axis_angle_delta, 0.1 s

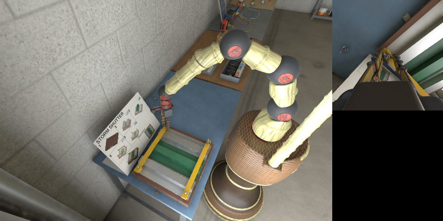R 590 163 905, 0 0 -100, -78 62 0, 34. Base. Camera 227 769 1834, 34 -57 -75, -87 -49 -3

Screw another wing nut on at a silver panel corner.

position: 0.2 -0.1 -0.1; rotation: -0.68 0.74 0.00 0.1
base: 0.0 0.0 0.0
